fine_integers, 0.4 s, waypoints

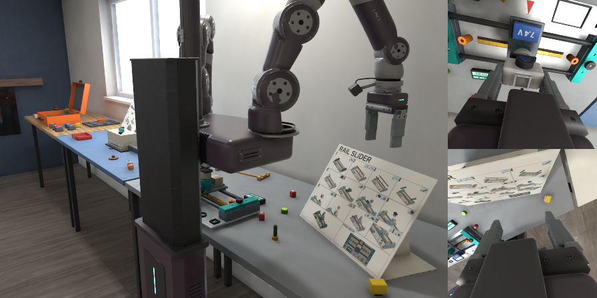R 301 -352 359, 0 0 -100, -35 -94 0, 81. L 198 322 184, 0 0 -100, 1 100 0, 67. Base. Camera -589 -815 567, 60 76 -24, 79 -62 -1
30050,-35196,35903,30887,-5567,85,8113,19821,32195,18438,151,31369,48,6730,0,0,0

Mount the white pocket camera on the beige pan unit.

30092,-35168,35905,30888,-5569,67,8113,19980,32102,17844,152,31449,-63,5738,11,-15,0
